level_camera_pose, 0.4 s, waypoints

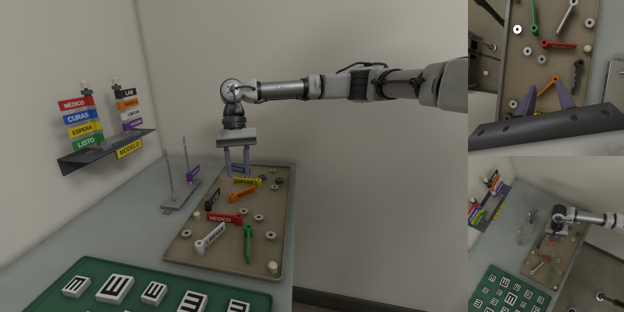R -3 287 576, 3 93 -36, -100 0 -8, 38. Camera 381, -2 38 92, 100 5 0
R499572394503593464400500492038

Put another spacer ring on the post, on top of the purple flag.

R502579376512588454403501475038
